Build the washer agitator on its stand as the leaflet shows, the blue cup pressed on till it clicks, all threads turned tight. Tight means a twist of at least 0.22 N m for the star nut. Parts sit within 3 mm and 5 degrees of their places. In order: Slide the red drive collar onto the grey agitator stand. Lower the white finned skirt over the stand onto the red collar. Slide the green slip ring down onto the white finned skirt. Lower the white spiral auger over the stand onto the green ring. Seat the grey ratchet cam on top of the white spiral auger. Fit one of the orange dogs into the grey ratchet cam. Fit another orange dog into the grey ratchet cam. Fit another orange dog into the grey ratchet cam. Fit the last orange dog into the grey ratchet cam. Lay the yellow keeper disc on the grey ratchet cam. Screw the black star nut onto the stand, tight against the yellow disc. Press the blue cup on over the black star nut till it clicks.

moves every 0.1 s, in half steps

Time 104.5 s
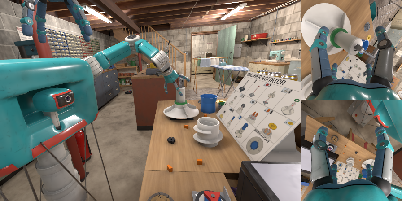C518 R452484337500600500533500594126t500427623i572500623m500572623r428500623e437465276 L536543453542579545486457589126t500572623i571500623m500428623r428500623e475478483

L496420505456500543500
L502418511453500544500i501500500
L506418519452500546500e489486500
L513420528456500541500
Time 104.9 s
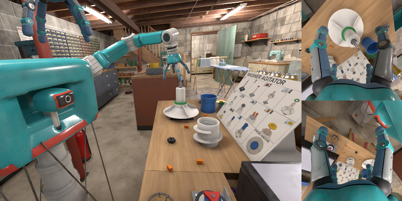C518 R452484337500600500533500594126t500427623i572500623m500572623r428500623e437465276 L537526455512598513496487599126t500572623i572500623m500427623r428500623e469476487

L516426532464500533500
L513444528477500521500
L508462524
L503480514
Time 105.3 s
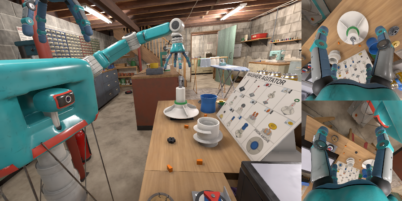C518 R452484337500600500533500594126t500427623i572500623m500572623r428500623e437465276 L539516460500600499496501600126t500572623i572500623m500427623r428500623e472474484

hold
L499496502500500500500
hold
hold
